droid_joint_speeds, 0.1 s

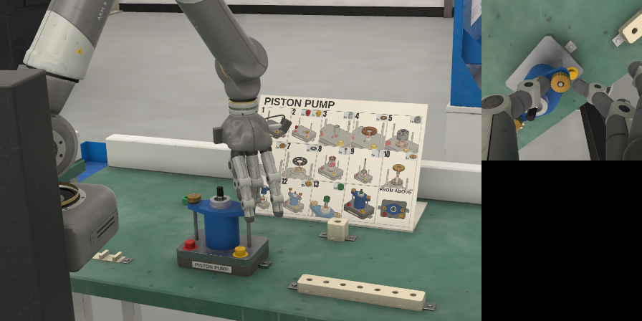R joints 47 22 14 121 -20 44 107, 430 -260 159, 0 0 -100, -83 -56 0, 31, tips 0 -29 176, 30 96 175, 0 26 178, -30 96 176. Torso joints 842. Base. Camera -1073 -658 745, 92 25 -31, 25 -97 -4

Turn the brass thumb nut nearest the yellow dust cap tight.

[0.32, 0.04, 0.37, -0.01, -0.25, 0.02, -1.93, 0.79, 0.000, 0.000, 0.000, 0.000, 0.086, -0.057, 0.000, 0.000, 0.000, 0.000, 0.069, -0.042, 0.000, 0.000, 0.000, 0.00]
